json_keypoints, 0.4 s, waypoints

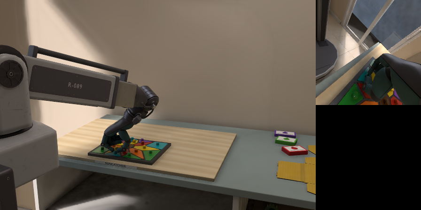R 524 37 24, 0 0 -100, -37 93 0, 0, tips 18 36 104, 19 57 103, 7 33 76, -8 30 69, -17 31 61. Base. Camera -396 -684 489, 83 49 -24, 51 -86 0
{"arm": {"points": [524.0, 37.5, 144.3, 527.5, 28.0, 24.3, 520.1, 46.6, 24.3], "thumb": [17.7, 36.3, 104.0], "index": [19.1, 57.1, 103.1], "middle": [6.6, 33.1, 75.8], "ring": [-8.2, 29.5, 68.7], "little": [-17.3, 30.5, 61.2]}, "base": [0.0, 0.0, 0.000]}

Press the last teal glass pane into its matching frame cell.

{"arm": {"points": [524.1, 38.1, 151.4, 527.7, 28.6, 31.4, 520.1, 47.3, 31.4], "thumb": [17.7, 36.8, 102.5], "index": [19.2, 55.1, 102.1], "middle": [6.5, 33.2, 75.7], "ring": [-7.8, 29.6, 67.9], "little": [-16.3, 30.7, 61.8]}, "base": [0.1, -0.8, 0.000]}
